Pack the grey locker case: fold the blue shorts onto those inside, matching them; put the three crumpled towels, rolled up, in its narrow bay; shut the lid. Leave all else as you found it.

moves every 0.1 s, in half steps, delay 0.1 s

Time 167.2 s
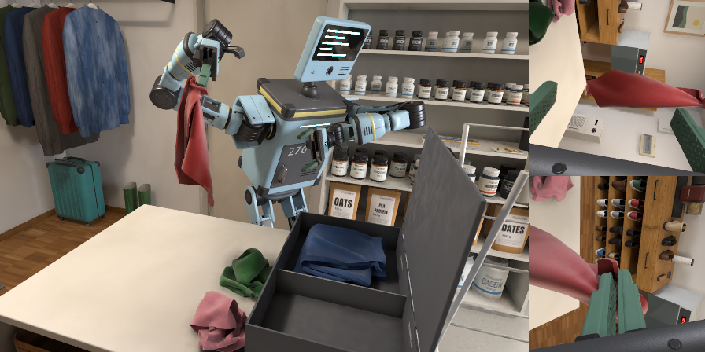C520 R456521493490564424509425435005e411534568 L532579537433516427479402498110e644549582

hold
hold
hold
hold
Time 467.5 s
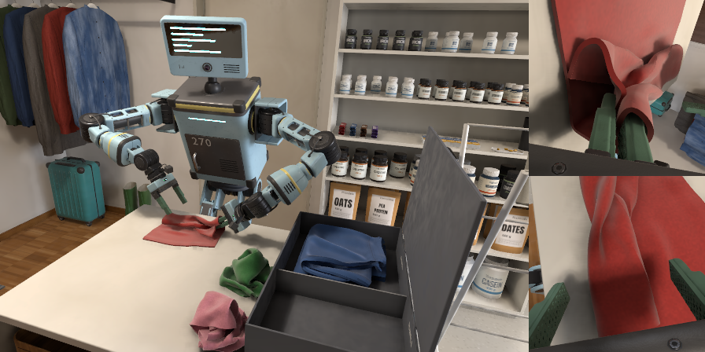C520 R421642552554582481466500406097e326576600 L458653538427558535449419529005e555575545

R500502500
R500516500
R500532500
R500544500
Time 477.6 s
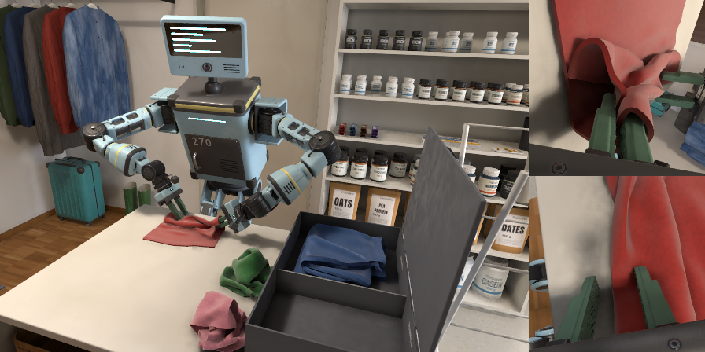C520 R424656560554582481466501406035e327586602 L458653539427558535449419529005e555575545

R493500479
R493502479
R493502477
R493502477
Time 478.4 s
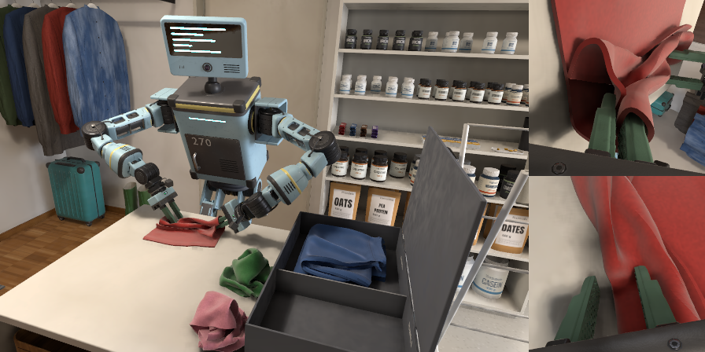C520 R420656551555582481466501406035e328585600 L458653539427558535449419529005e555575545

R491502480
R496502487
R499502496
hold
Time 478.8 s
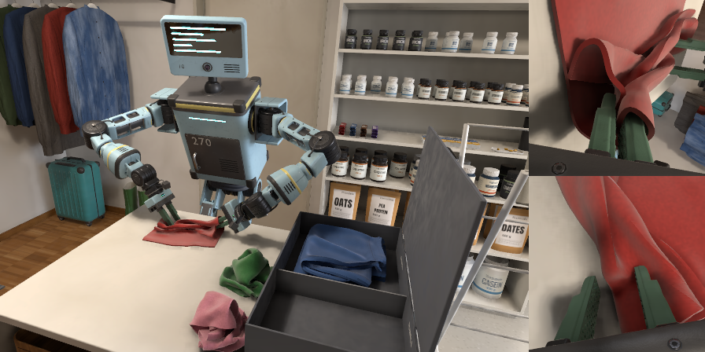C520 R419656547555582481466501406035e329584599 L458653539427558535449419529005e555575545

hold
L500498500500500500511
L502494499500500500517
L508490498496504501500
L515488495492508502500
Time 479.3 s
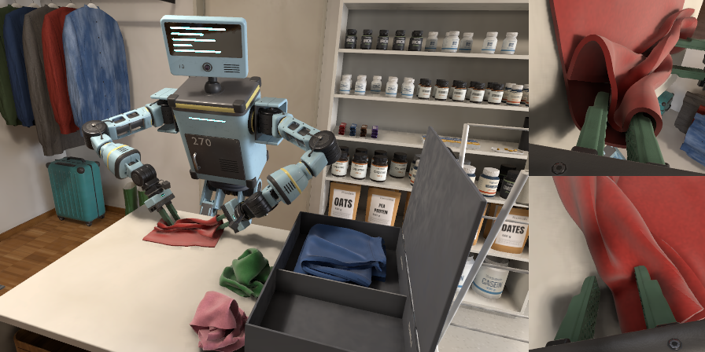C520 R419656547555582481466501406035e329584599 L458652539427558535449419529022e556575545

L521486493489510504500
L525484494485510507500
L529478493482514510500
L533476491480516511500
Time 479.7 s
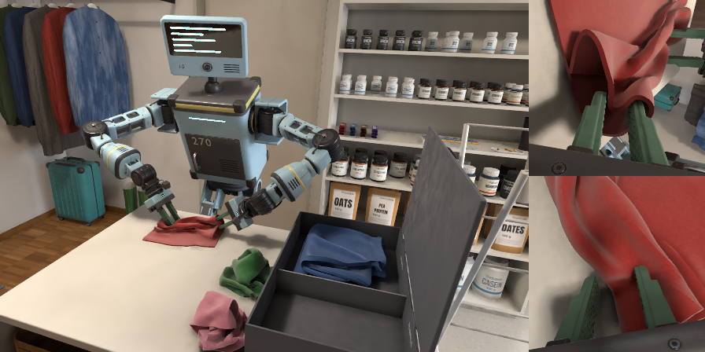C520 R419656547555582481466501406035e329584599 L462649537427559535454420539022e559573547

L534476489480516509500
L535476491480516509500
L535474491480516511500
L533476491482514510500
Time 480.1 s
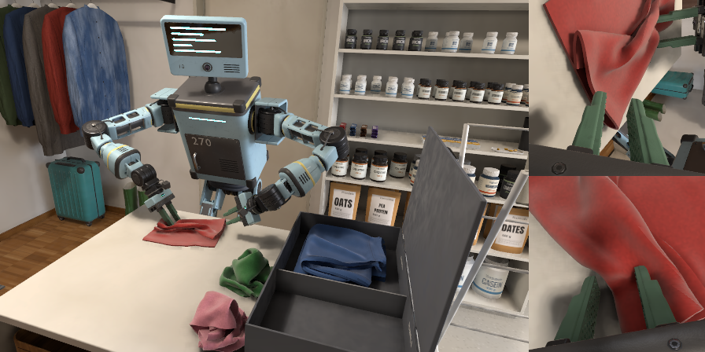C520 R419656547555582481466501406035e329584599 L470644535427559535466425556022e566572552

L519486494489510506500
hold
hold
L500500500
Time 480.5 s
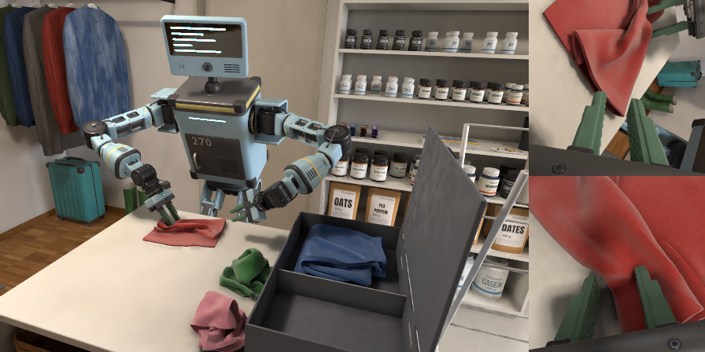C520 R419656547554582481466501406035e329584599 L474641534427559535474428565022e569571555

R499498498500502500505
R499484496
R498470492500500500506
R499462490
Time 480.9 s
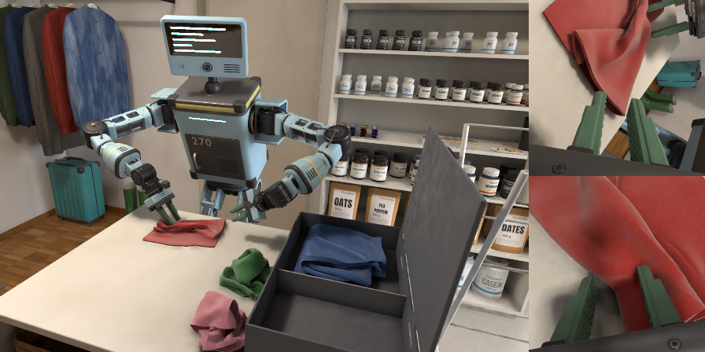C520 R419654547554582481466501406040e328583599 L474641534427559535474428564022e569571555

R496460489499500503507
R496460487499504503500
R492460484501508504508
R485462480504514505500
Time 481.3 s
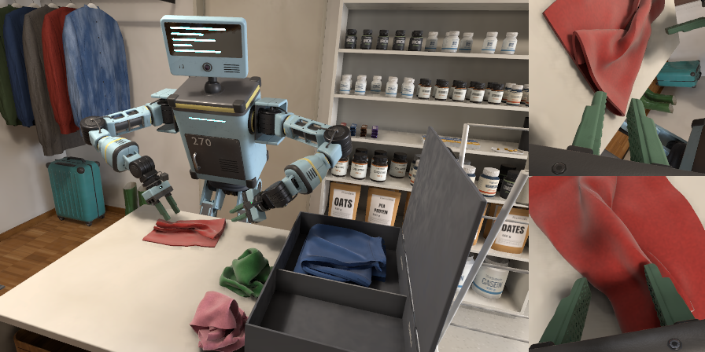C520 R418646544553582480465500406053e328579599 L474641534427559535474428564022e569571555

R479462475504518505507e500466494
R477464474504520507500
R473468475504520507507
R470470472502518508500
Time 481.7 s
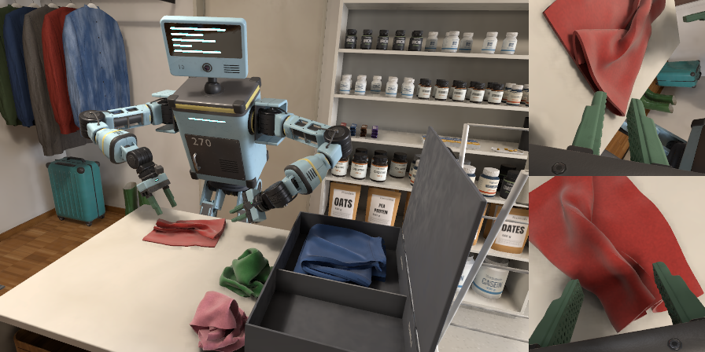C520 R414638539547585476453501412068e327572598 L474641534427559535474428564022e569572555

R468476473502518506505
R468480475504516505500
R471482476504514505500
R482490485501510504500
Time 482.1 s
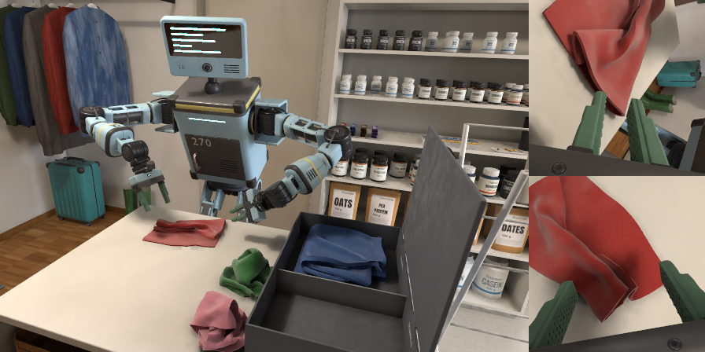C520 R407632533540587472442500419080e327568598 L474641534427559535474428564022e569572556

hold
hold
R497508490505506503500 L501488502496502501500
R494516483511512507497 L503474503492504502503e506482506
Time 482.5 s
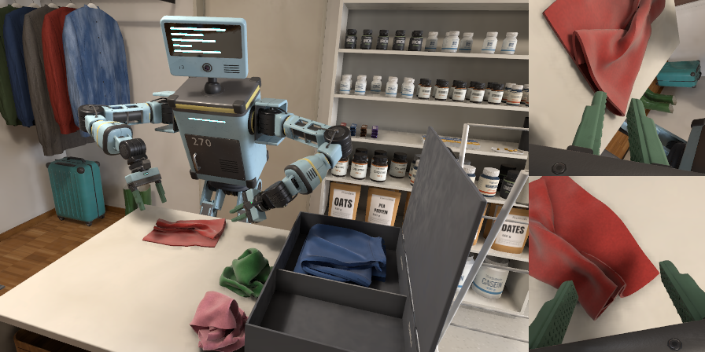C520 R405630531537588471438500421080e327566598 L474641534427559535474428564022e569572556

R494522481513514508500 L504466501492504502500e509482510
R492524482513516508500 L504466501492506502500
R492528484513518508500 L504464505491508505500
R494528483513520508496 L504460505489506506500
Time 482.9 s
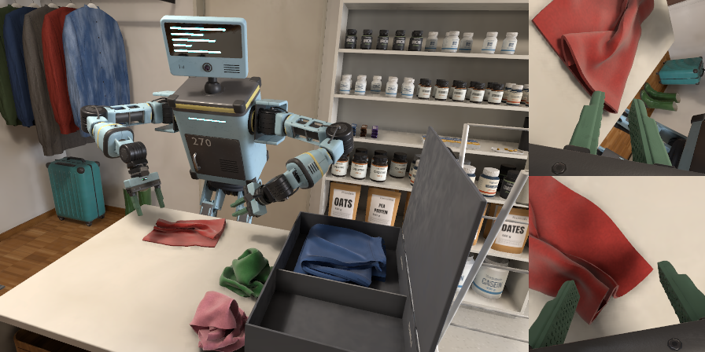C520 R403635528529593476430503428077e332567593 L475634534427559535477432569025e571569558

R493532485516520510500 L504460505489506506500
R494534487516520510500 L503458503489508506503
R495536491516520510500 L503458503490508503500
R496536495516518510497 L505456503490508503500
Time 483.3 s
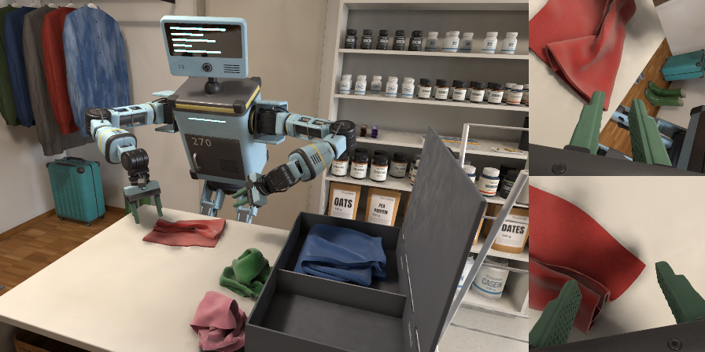C520 R402642524520597483420506440073e338568588 L476625535426559534484437576028e574567561

R497534499513516508500 L506458504489508506500
R498536501508510506500e521508487 L504460505489508506500
R498536501503504503500 L503464503491506505500
R500534500 L503464503491506505503
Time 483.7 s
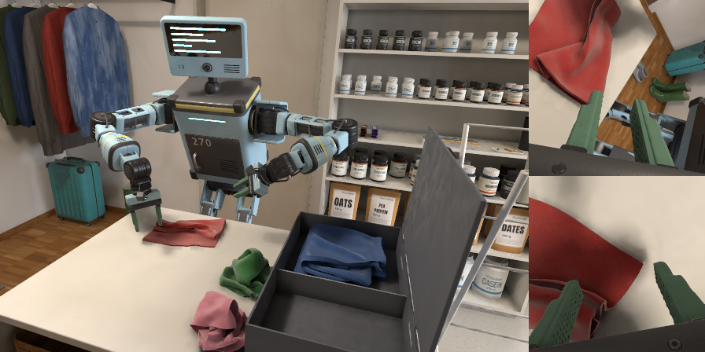C520 R401650524513599491413506450070e344571583 L477616536426559533490443581028e576566564

R498534501 L503468503492506502500
R500530500 L503472503492504502500
R500520500 L501482502
hold
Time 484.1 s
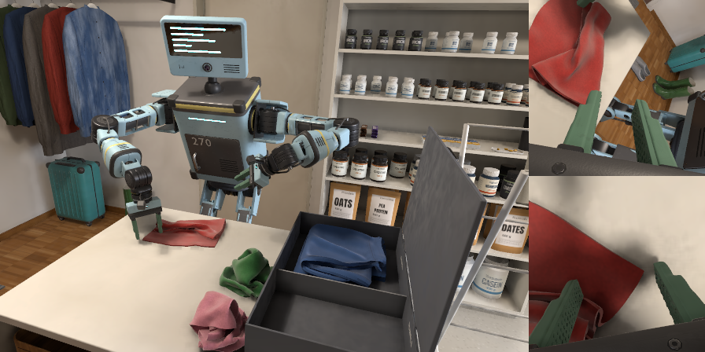C520 R401657524512599491413506451070e346575583 L477609536426559532495448585031e578565566

hold
L500500500500502500500
hold
R500500500
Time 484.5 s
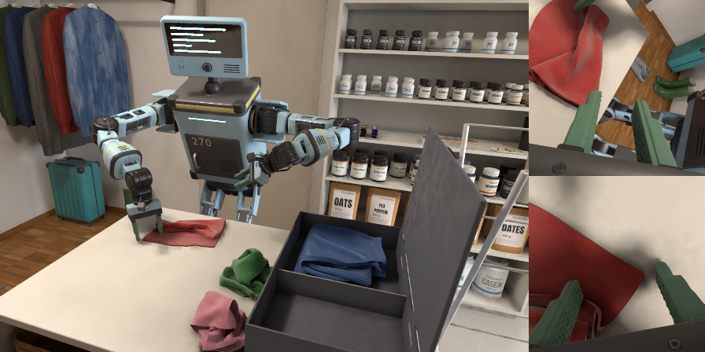C520 R401658524512599491413506451070e346575583 L477608536426559532496448586031e578565566

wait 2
R500502500
R500504500
R502506499
R502506499
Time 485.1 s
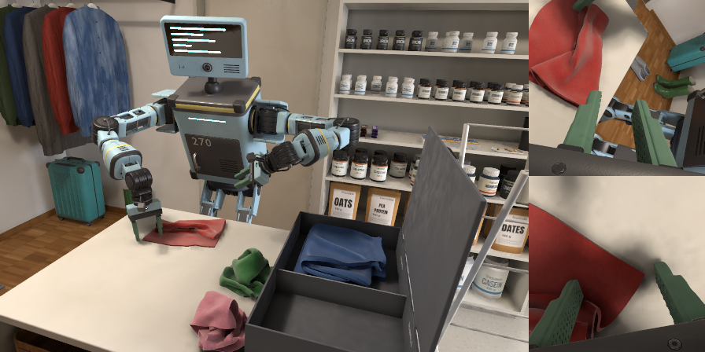C520 R401658524512599491413506451070e346576583 L477608536426559532496448586031e578565566

R500506500
R500506500
R500504500500500500490
R497504499
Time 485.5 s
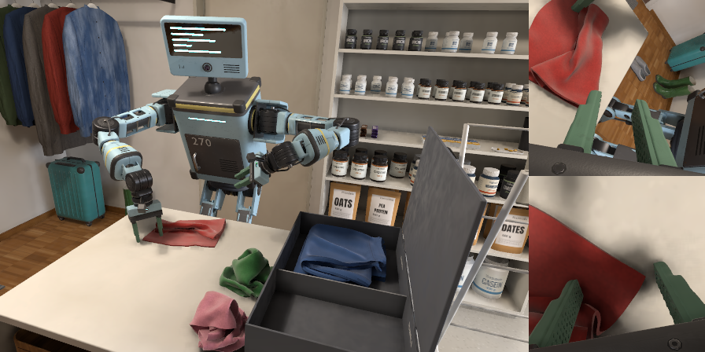C520 R401659524512599491413506451070e346576583 L477608536426559532496448586031e578565566

R497504499500500500487
hold
R497504499502500499490
hold
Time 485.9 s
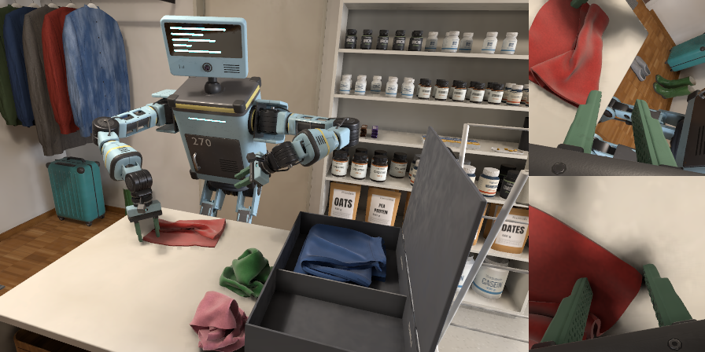C520 R401659523512599491413506451044e346576583 L477608536426559532496448586031e578565566

R497504497500500500490
R495506497
R495504497500500500490
R493504498
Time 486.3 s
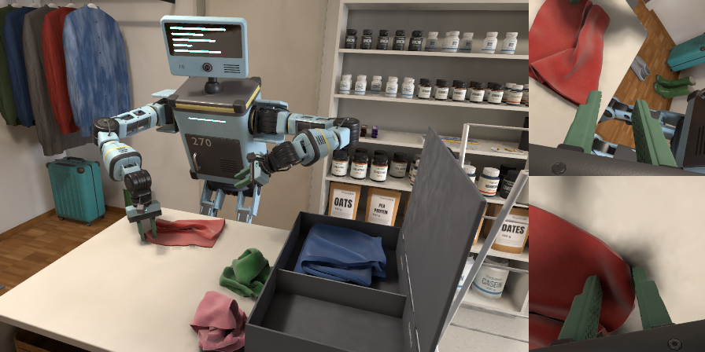C520 R401659523513599491413507451024e346577583 L477608537426559532496448586031e578565566

R492506496499500503490
R492506496
R492506496499502503494
R491506497500502500494
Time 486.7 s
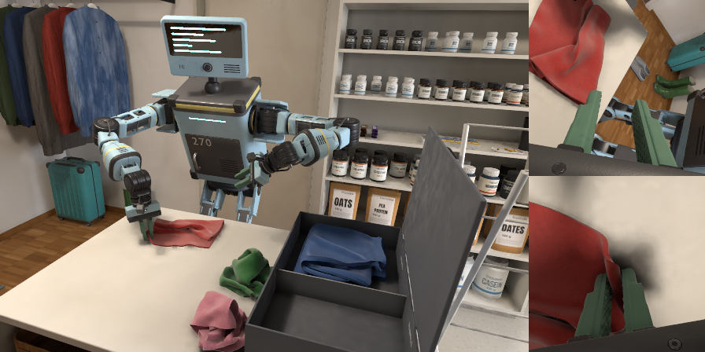C520 R401659523512599491413507451007e346577583 L477608537426559532496448586031e578565566

hold
R493504498
R495504497499500503500
R495506497499500503490
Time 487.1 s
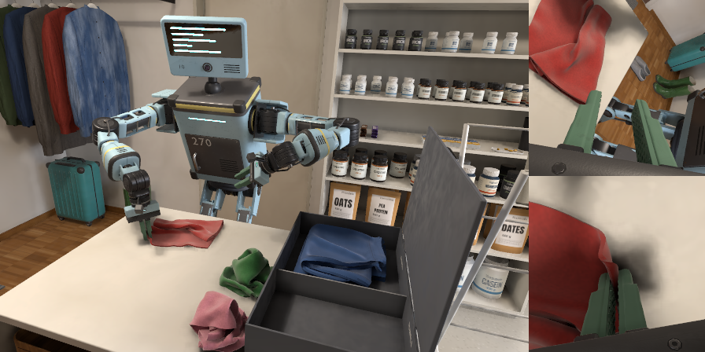C520 R400659523513599491413507451006e346577583 L477608536426559532496448586031e578565566

hold
hold
R495498497 L499494498
R494478496499500503500e499496511 L499478498e501496504
R496454493496500501500e504488518 L500456500498500501500e501488508
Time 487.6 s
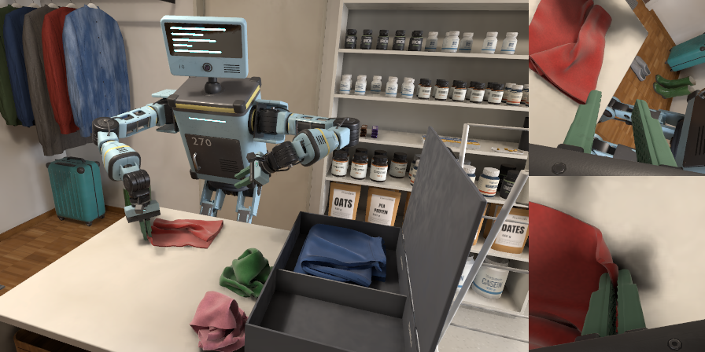C520 R400659523512599491413507451004e346577583 L477607536426559532496448586031e578565566

R496436493496500501500e507472523 L501444502496500501500e499478511
R497442499499500503500e511470522 L501444502e497476509
R499452498e517470520 L500452500e496476508
R500466500e521474520 L500464500e494480506
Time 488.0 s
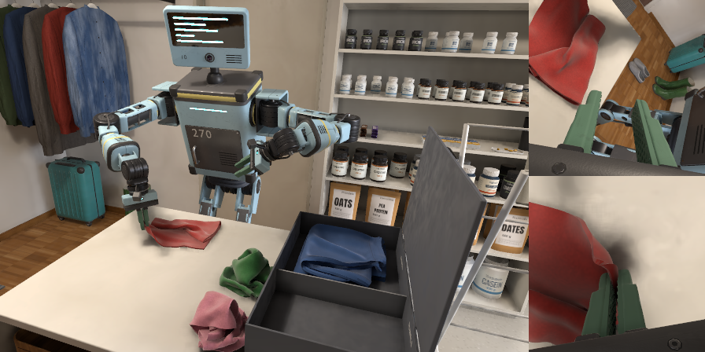C520 R399646521511599489413504451004e347571587 L477595537426559531496450587031e578561568

R501478504e526480521 L500474500e492488507
R502492506502500499500e535488522 L499488498502500499500e488496508
R502512508504500499500e526506515 L500506500504500499500e489510504
L500510500504500499500
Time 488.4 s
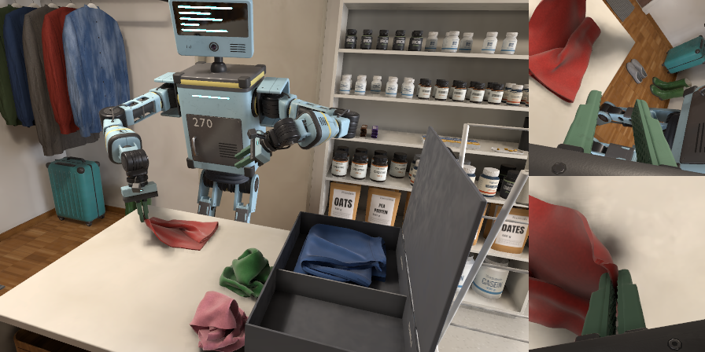C520 R399640522511599490413505451004e353567592 L477589536426559531496449586031e576558570

hold
L499492498
hold
R500494500
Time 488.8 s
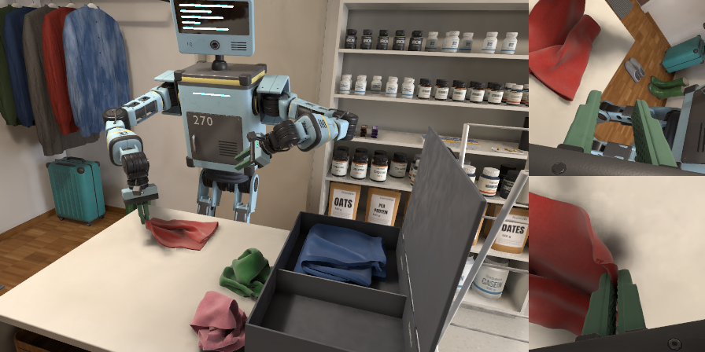C520 R400642522512599491413506451004e354568592 L477590536426559533496448585031e575559570

R504478501500496500500
R508462504498494501500
R508456506499492503500
R508458506499492503500
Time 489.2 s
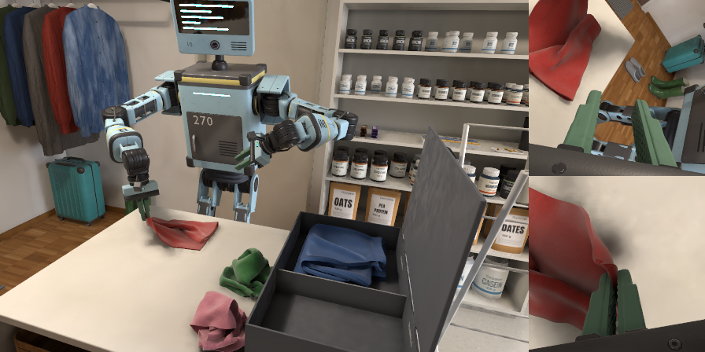C520 R401638523512599491414505449004e353566592 L477590536426559532496448585031e575559570

R510456505498492501500
R508458506499492503500
R508456506499492503500
R509454508501492502500
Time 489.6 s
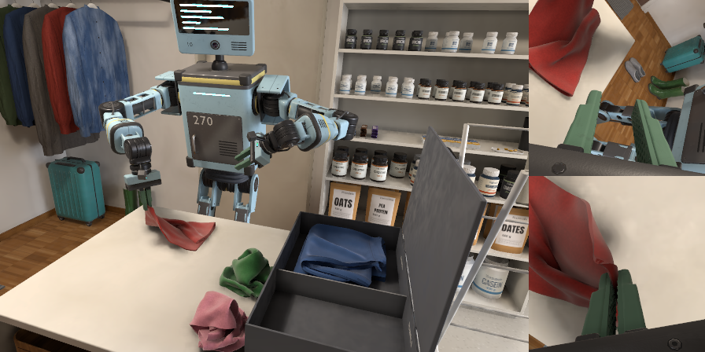C520 R402629524511599490417503444004e351561592 L477590536426559532496448585031e575559570

R509452508500492500500
R508450506498490501500
R508450506499490503500
R507448508499490503500
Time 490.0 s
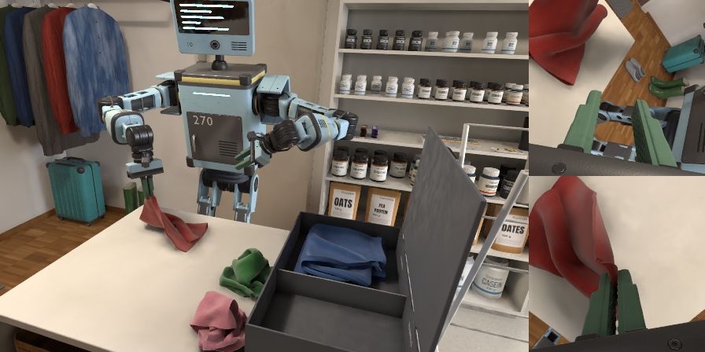C520 R404619526511599490421502439004e350556592 L477590536426559532496448585031e575559570

R508446510499490503500
R506446511499490503500
R505446509498488501500
R506444511500488500500
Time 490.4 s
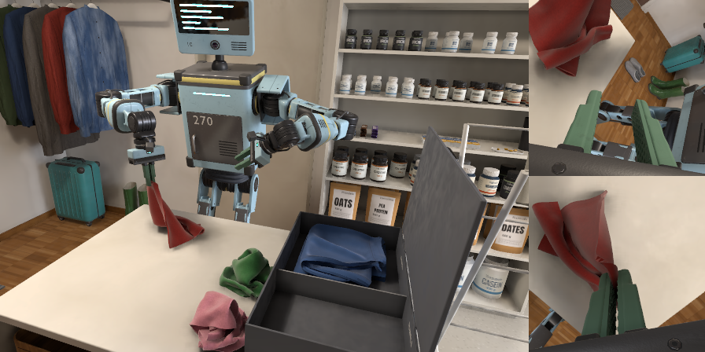C520 R406607528509599490425500434004e349550592 L477590536426559532496448585031e575559570

R506442511501486502500
R506442513501484502500
R507442515500484500500
R504442513500486500500
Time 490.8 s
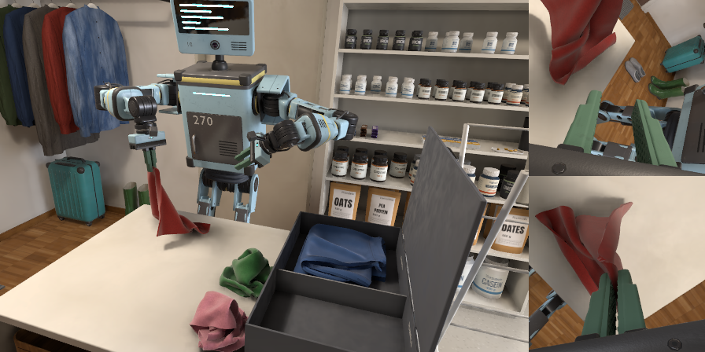C520 R407595530510599491432500426004e348543593 L477590536426559532496448585031e575559570

R504442513503486501500
R506442513503484501500
R506442511500484500500
R504442511500486500500
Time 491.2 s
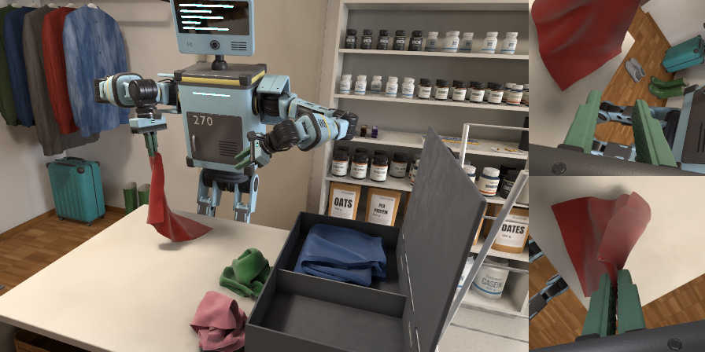C520 R408582534510599492441500419004e348537593 L477590536426559532496448585031e575559570

R504442511501486502500
R503444510501484502500
R504444507500486500500
R504446505500486500500
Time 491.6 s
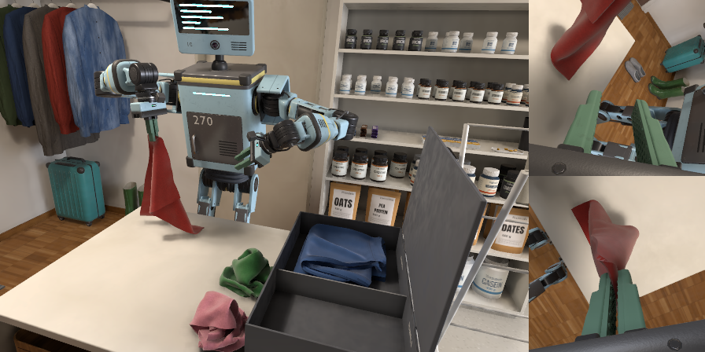C520 R409569536511599493450500413004e349531594 L477590536426559532496448585031e575559570

R502446506501486502500
R501450504501488502500
R501450504500488500500
R501452504500488500500
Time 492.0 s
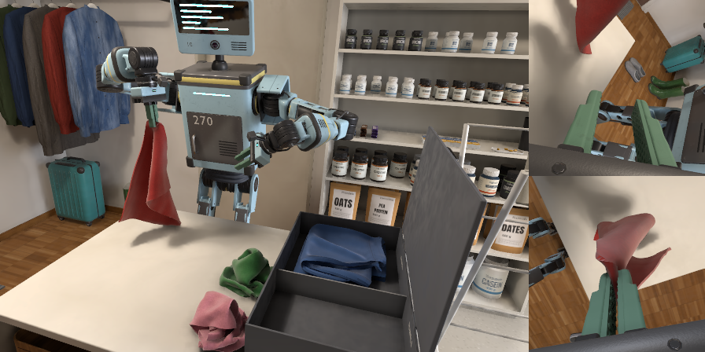C520 R410557537511599495458500409004e352526594 L477590536426559532496448585031e575559570

R501452504501488502500
R504454505501488502500e516466503
R503454503500488500500e514458510
R501456502500490500500e516460510
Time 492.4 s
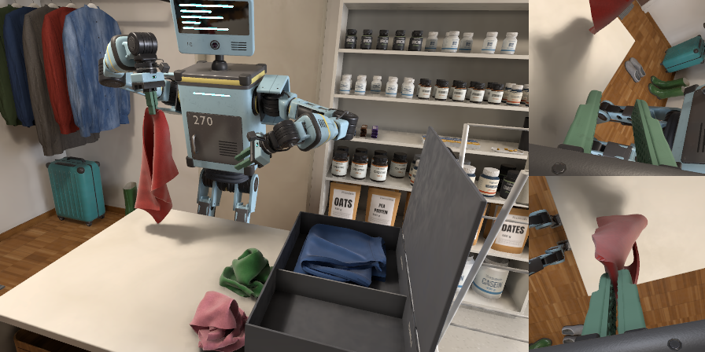C520 R410547538510599496467500406004e355520594 L477590536426559532496448585031e575559570

R501456502501490502500e518466509
R501460502501490502500e517468507
R501458502500490500500e518464509
R501462502500490500500
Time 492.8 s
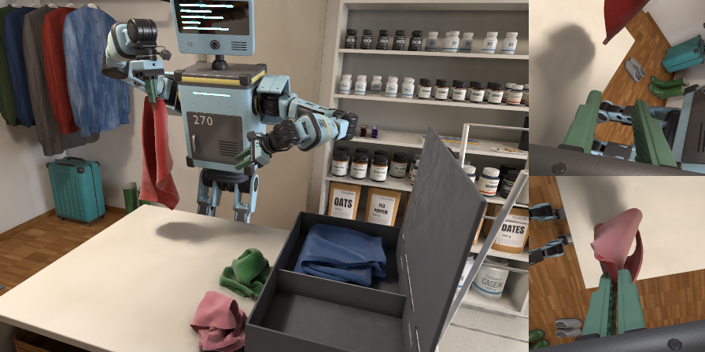C520 R410537538510599497474500403004e359511596 L477591536426559533496448585031e575559570

R501476502
hold
hold
hold
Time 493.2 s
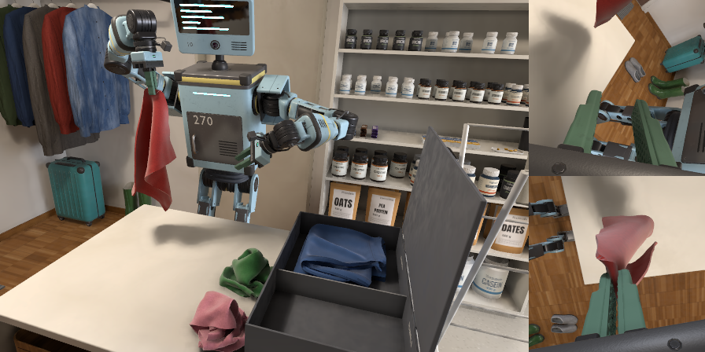C520 R410532539510599497478500402004e361508597 L477590536426559532496448585031e575559570

hold
hold
hold
hold
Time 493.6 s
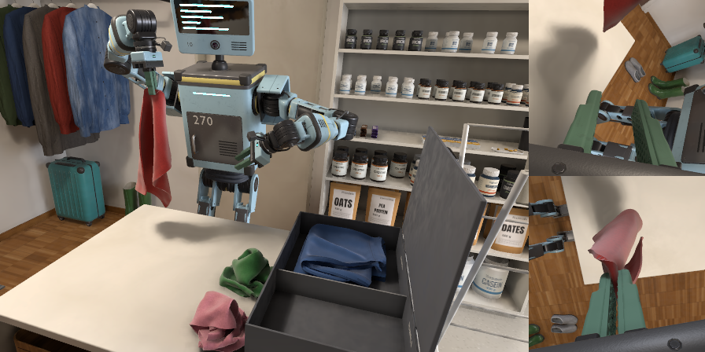C520 R410532539510599497478500403004e361508597 L477590536426559532496448585031e575559570

hold
hold
hold
hold
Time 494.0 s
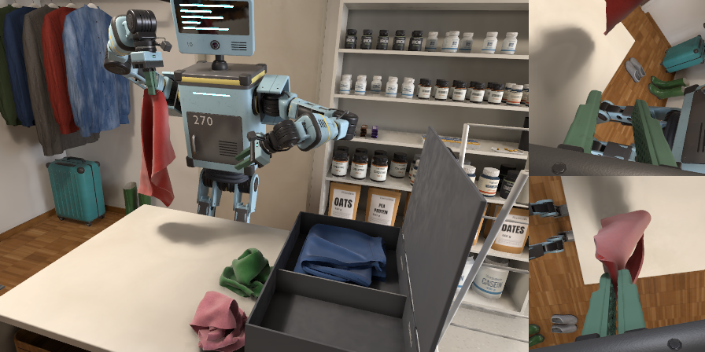C520 R410532539510599497478500403004e361508597 L477590536426559532496448585031e575559570

hold
hold
hold
hold
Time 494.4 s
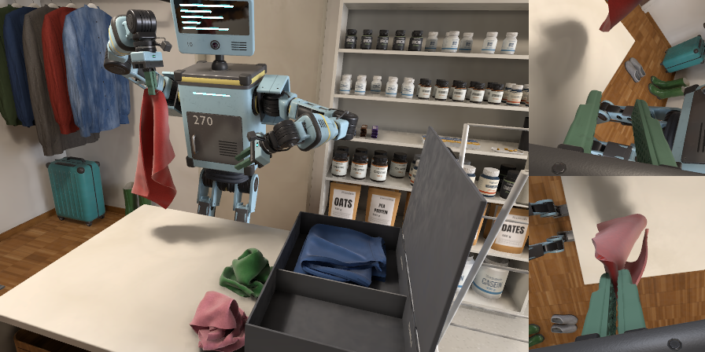C520 R410532539510599497478500403004e361508597 L477590536426559532496448585031e575559570

hold
hold
hold
hold
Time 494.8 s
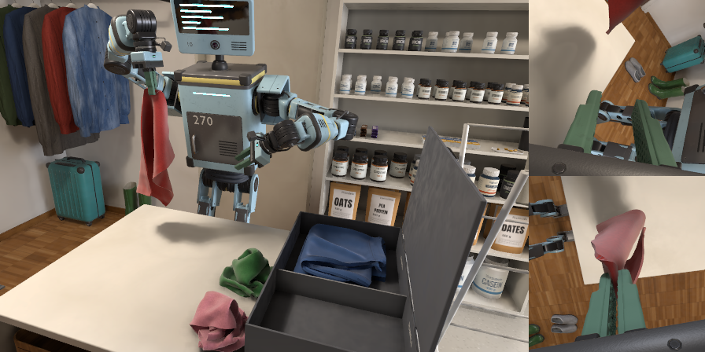C520 R410532539510599497478500403004e361508597 L477590536426559532496448585031e575559570

hold
hold
hold
hold
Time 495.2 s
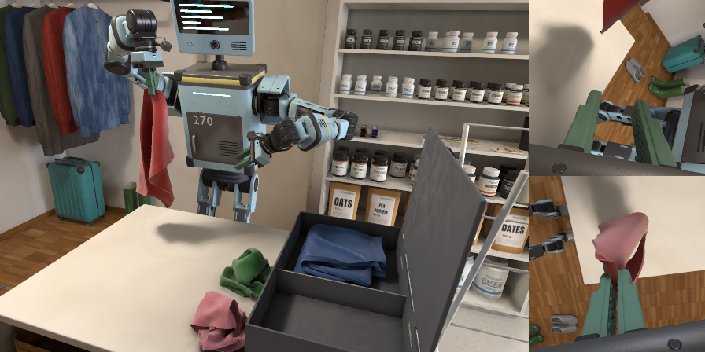C520 R410532539510599497478500403004e361508597 L477590536426559532496448585031e575559570

hold
hold
hold
hold
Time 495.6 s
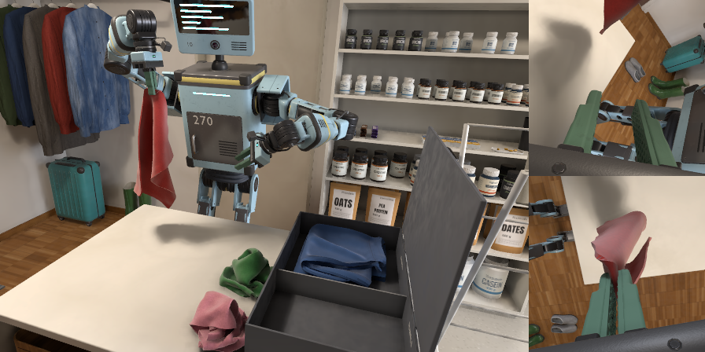C520 R410532539510599497478500403004e361508597 L477590536426559532496448585031e575559570

hold
hold
hold
hold
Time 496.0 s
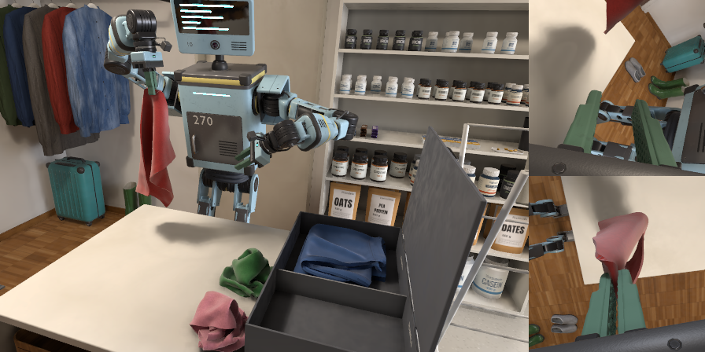C520 R410532539510599497478500403004e361508597 L477590536426559532496448585031e575559570

hold
hold
hold
hold
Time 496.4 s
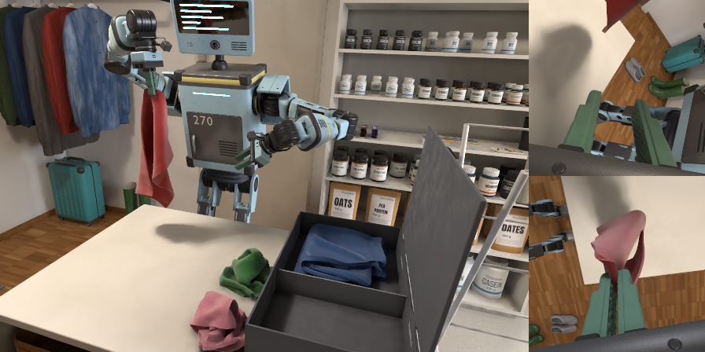C520 R410532539510599497478500403004e361508597 L477590536426559532496448585031e575559570

hold
hold
hold
hold
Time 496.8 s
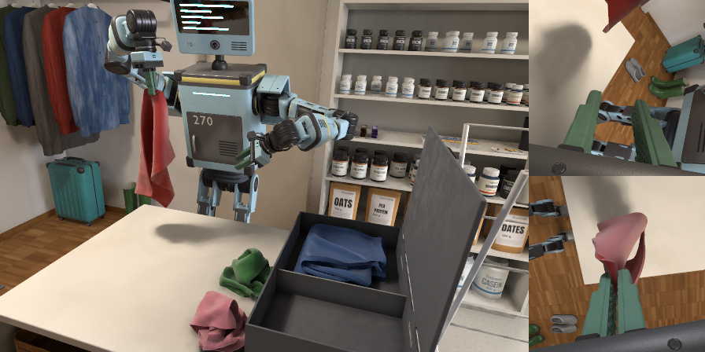C520 R410532539510599497478500403004e361508597 L477590536426559532496448585031e575559570

hold
hold
hold
hold
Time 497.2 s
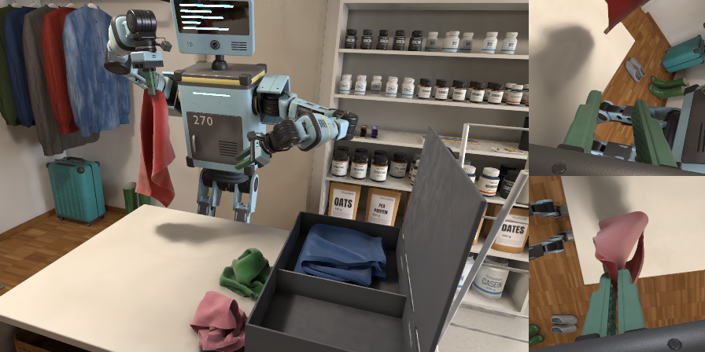C520 R410532539510599497478500403004e361508597 L477590536426559532496448585031e575559570

hold
hold
hold
hold
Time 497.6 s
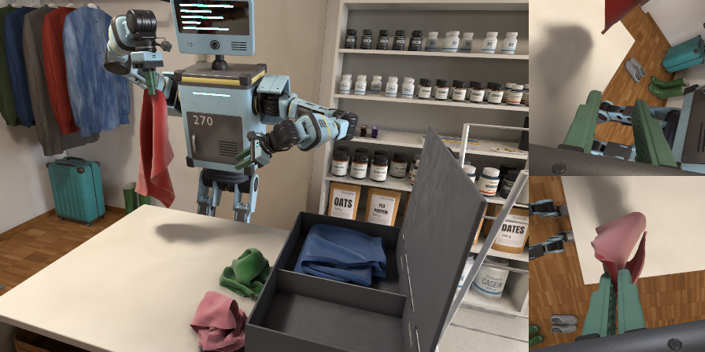C520 R410532539510599497478500403004e361508597 L477590536426559532496448585031e575559570

hold
hold
hold
hold
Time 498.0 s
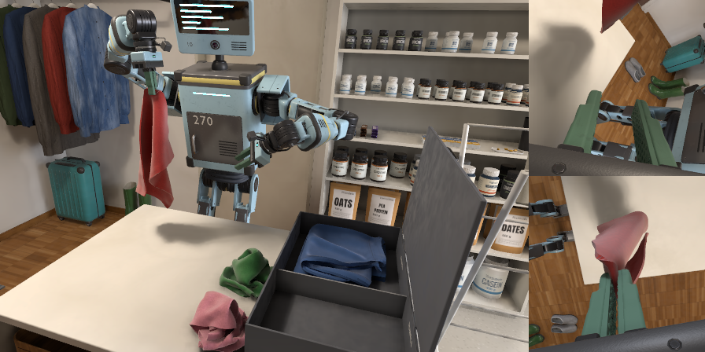C520 R410532539510599497478500403004e361508597 L477590536426559532496448585031e575559570

hold
hold
hold
hold
